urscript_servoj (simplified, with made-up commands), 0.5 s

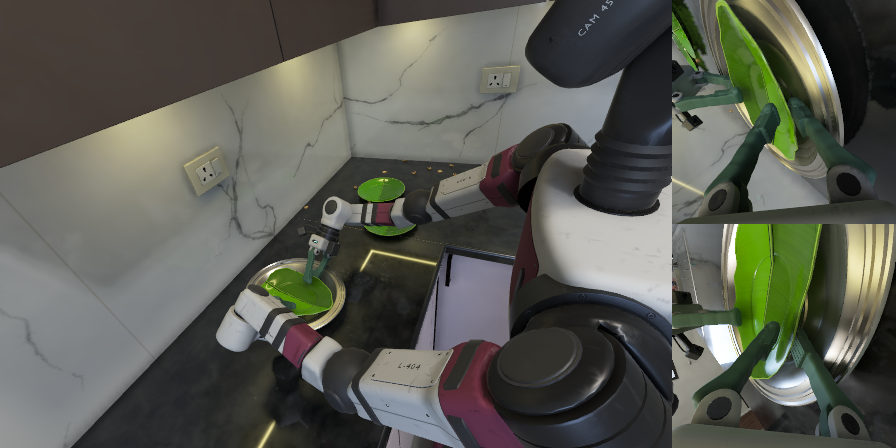R joints 48 17 28 -114 75 -4, 585 -100 32, 16 71 -69, -15 -67 -73, 13. L joints 48 1 56 48 -81 24, 582 22 32, 13 -71 -69, -12 68 -72, 13. Torso joints 793. Camera 163 363 642, 45 -68 -58, -88 -45 -15
right: servoj([0.8400, 0.2992, 0.4916, -1.9928, 1.3061, -0.0638])
right: rq_move(222)
left: servoj([0.8335, 0.0173, 0.9744, 0.8430, -1.4188, 0.4206])
left: rq_move(222)
set_torso([0.793])

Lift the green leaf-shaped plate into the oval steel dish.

right: servoj([0.7168, 0.4325, 0.7430, -1.8481, 1.4221, 0.0205])
left: servoj([0.7568, 0.1451, 1.2645, 0.9427, -1.6059, 0.5435])
